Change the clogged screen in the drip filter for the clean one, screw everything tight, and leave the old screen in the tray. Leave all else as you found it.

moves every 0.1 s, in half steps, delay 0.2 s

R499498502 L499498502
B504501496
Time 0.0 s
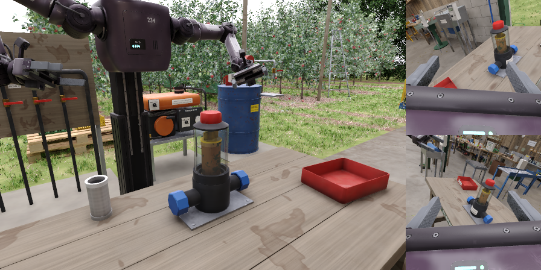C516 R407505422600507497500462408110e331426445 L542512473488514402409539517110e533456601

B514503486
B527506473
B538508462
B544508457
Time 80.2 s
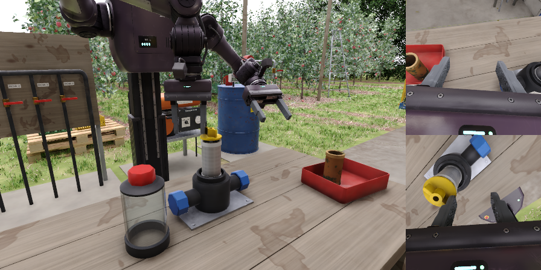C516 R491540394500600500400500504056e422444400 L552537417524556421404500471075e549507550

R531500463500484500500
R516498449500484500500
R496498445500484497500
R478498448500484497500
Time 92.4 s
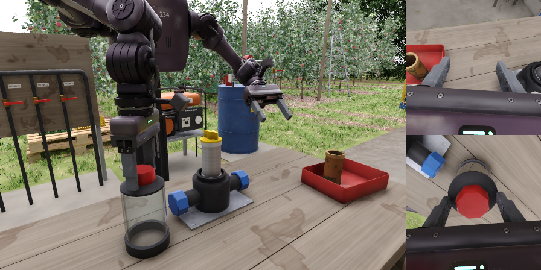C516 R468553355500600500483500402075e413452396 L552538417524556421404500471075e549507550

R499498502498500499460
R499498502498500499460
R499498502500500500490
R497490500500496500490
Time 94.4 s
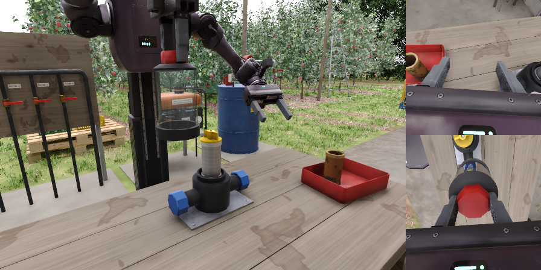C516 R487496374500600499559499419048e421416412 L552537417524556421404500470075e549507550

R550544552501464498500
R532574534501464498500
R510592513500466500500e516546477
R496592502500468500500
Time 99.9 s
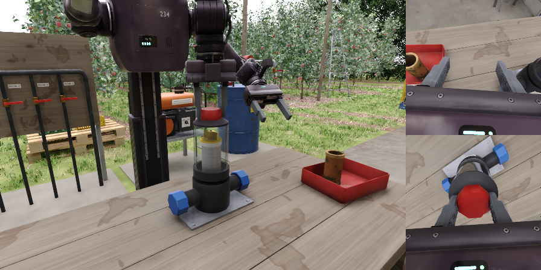C516 R503529390500600499599500514048e431445403 L552538417524556421404500471075e549507550

hold
R499496502501494498500
R497496503501456498500e505482507
R496496502498418499500
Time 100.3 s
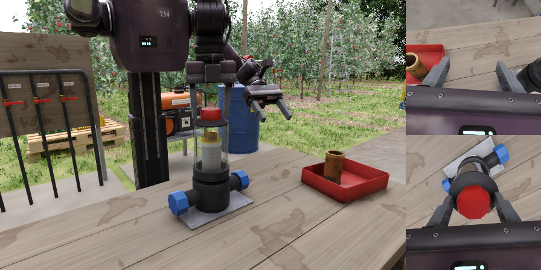C516 R503530390500600499599500514066e432445403 L552538417524556421404500471075e549507550

R496496502498402499500e507472511
R496496502500398500500
R497498500500398500500
R497500500500398500500
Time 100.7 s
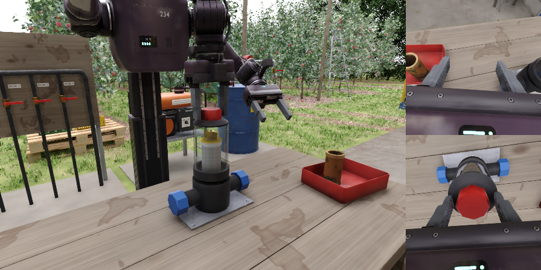C516 R503530390501600500579499562066e432440405 L552538417524556421404500471075e549507550

R496498502500398500500
R496498502498398499500
R496498502498400499500
R496498502500400500500e517476520
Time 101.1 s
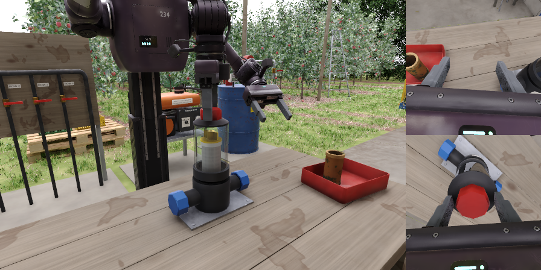C516 R503529390501600501512499599066e433435407 L552538417524556421404500471075e549507550

R497498500500398500500
R499498502500398500500e510492510
R497500503501398498500e507502504
R496500502501398498500e506502502
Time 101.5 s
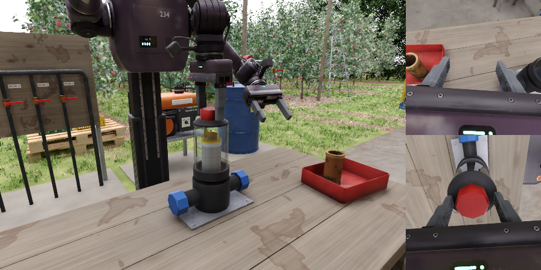C516 R503529390500600501438500579066e435429410 L552538417524556421404500471075e549507550

R496498499498398499500e507504501
R496498502498400499500e506506499
R496498502500400500500e506508499
R496498502500398500500e507502504
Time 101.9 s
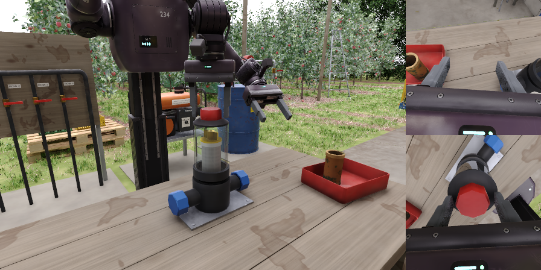C516 R503529390500600501401500512066e435429411 L552537417524556421404500471075e549507550

R497500500500398500500e507502504
R497500500500398500500e504504501
R497498500500398500500e504504501
R497498500498398499500e503502503
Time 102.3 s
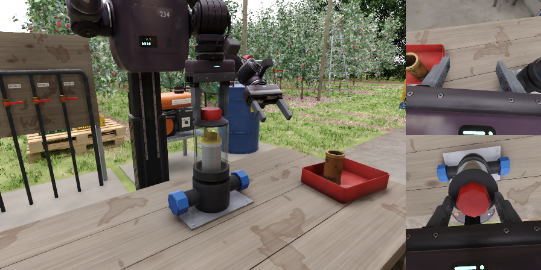C516 R503529390499600501416500446066e435429411 L552538417524556421404500471075e549507550

R497498500500398497500e503500503
R496498502500398500500e503502500
R496498502500398500500e504502501
R496500502500398500500e504502501
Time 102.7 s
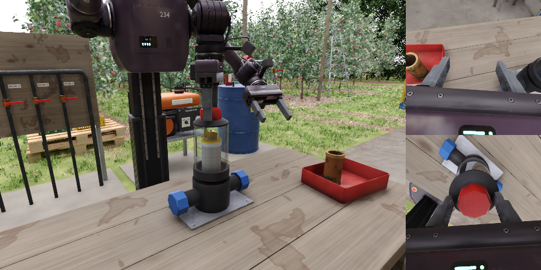C516 R503529390500600500488500401066e435429411 L552538417524556421404500471075e549507550

R497498500500398500500e504504501
R497498500500406500500e503506500
R496498502500442500500
hold
